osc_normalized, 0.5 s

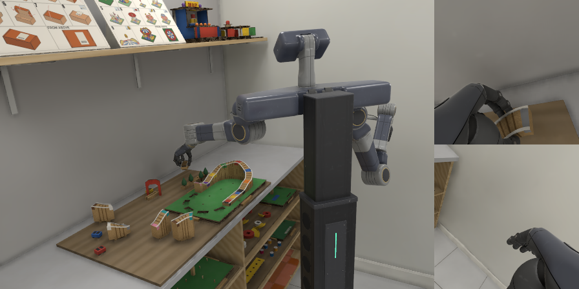R 299 -522 172, 0 0 -100, 83 -56 0, 96, tips 15 -12 123, 21 106 124, 4 106 125, -13 107 122, -28 104 102. L 714 393 91, 18 -8 -98, -42 -91 0, 31, tips 15 -23 124, 24 -69 125, 6 -69 125, -10 -42 56, -22 -41 51. Base. Camera -1112 585 725, 94 -20 -28, -23 -97 -8

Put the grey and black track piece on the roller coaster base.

[0.000, 0.000, 0.000, 0.000, 0.000, 0.000, -1.00, 0.000, 0.000, 0.000, 0.000, 0.000, 0.000, 0.000, 0.000, 0.000, 0.000, 0.000, 0.000, 0.000, 0.000, 0.000, -0.259, -0.032, 0.224, 0.054, 0.071, -0.533, 0.67, 0.000, 0.000, 0.000, 0.000, 0.000, 0.000, 0.000, 0.000, 0.000, 0.000, 0.000, 0.000, 0.000, 0.000, 0.000, 0.000, 0.000, 0.000]
